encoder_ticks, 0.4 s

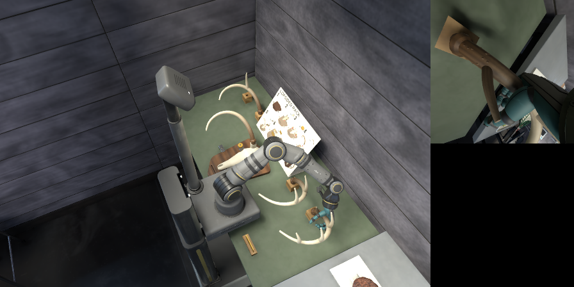R joints -7 54 -44 88 -5 59 2, 368 -267 124, -85 -10 -51, 44 -67 -60, 21, tips 13 1 105, 17 33 94, 4 37 91. Torso joints 589. Base. Camera -146 -616 1460, 17 59 -79, 91 -39 -9
1965,2657,1551,3054,1990,2718,2073,21,13,1,105,17,33,94,4,37,91,589,0,0,2048

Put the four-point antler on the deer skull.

1965,2657,1551,3055,1990,2719,2072,10,13,2,105,16,26,82,4,23,70,589,0,0,2048
